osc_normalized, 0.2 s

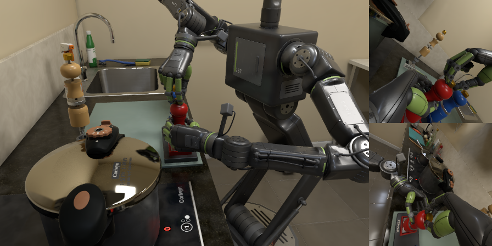R 425 111 195, 1 -2 -100, 79 61 -1, 13, tips 15 32 123, 25 59 125, 5 60 124, -10 43 56, -22 41 51. L 430 118 127, -26 -96 -8, -96 26 -1, 26, tips 16 -25 124, 21 -66 125, 5 -66 125, -13 -71 122, -27 -65 110. Base. Camera 747 791 487, -40 -80 -44, -89 45 0

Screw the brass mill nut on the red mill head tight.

[0.003, 0.000, 0.000, 0.005, -0.001, -0.042, 1.00, 0.000, 0.000, 0.000, 0.000, 0.000, 0.000, 0.000, 0.000, 0.000, 0.000, 0.000, 0.000, 0.000, 0.000, 0.000, 0.000, 0.000, 0.000, 0.000, 0.000, 0.000, 0.76, 0.000, 0.000, 0.000, 0.000, 0.000, 0.000, 0.000, 0.000, 0.000, 0.000, 0.000, 0.000, 0.000, 0.000, 0.000, 0.000, 0.000, 0.000]
